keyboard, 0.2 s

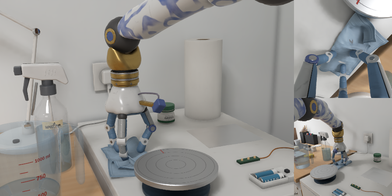R -50 292 691, 0 100 1, -93 0 -36, 40, tips 0 -28 146, 24 14 146, -24 14 146. Camera 308, -1 25 97, 100 3 0

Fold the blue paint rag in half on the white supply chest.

> d1 w11
